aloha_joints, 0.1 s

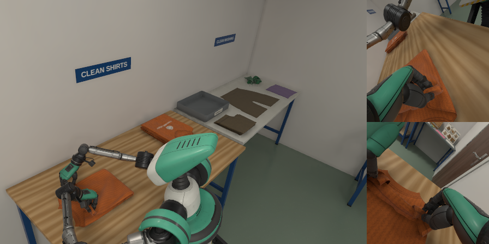R joints 80 11 -43 50 71 -76 -43, 677 -38 872, 0 1 -100, 38 92 2, 0, tips 16 37 124, 23 52 126, 3 52 126, -12 47 122, -28 49 109. L joints 88 35 -76 87 112 -78 -64, 498 41 869, 0 -1 -100, 37 93 -1, 1, tips 15 -36 125, 23 -52 126, 3 -53 126, -13 -48 121, -28 -49 109. Torso joints 181. Base. Camera -82 810 1964, 19 -84 -51, -95 -28 11
[1.538, 0.615, -1.328, 1.520, 1.951, -1.355, -1.116, 0.01, 0.015, -0.036, 0.125, 0.023, -0.052, 0.126, 0.003, -0.053, 0.126, -0.013, -0.048, 0.121, -0.028, -0.049, 0.109, 1.399, 0.187, -0.757, 0.868, 1.240, -1.331, -0.757, 0.00, 0.016, 0.037, 0.124, 0.023, 0.052, 0.126, 0.003, 0.052, 0.126, -0.012, 0.047, 0.122, -0.028, 0.049, 0.109, 0.181, 0.000, 0.000, 0.000]

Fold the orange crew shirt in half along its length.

[1.532, 0.615, -1.330, 1.522, 1.946, -1.350, -1.117, 0.00, 0.019, -0.069, 0.110, 0.019, -0.033, 0.117, 0.004, -0.043, 0.120, -0.013, -0.048, 0.121, -0.028, -0.049, 0.109, 1.395, 0.186, -0.757, 0.865, 1.239, -1.327, -0.761, 0.00, 0.019, 0.068, 0.110, 0.019, 0.033, 0.118, 0.005, 0.042, 0.121, -0.012, 0.048, 0.122, -0.028, 0.049, 0.109, 0.181, 0.000, 0.000, 0.000]
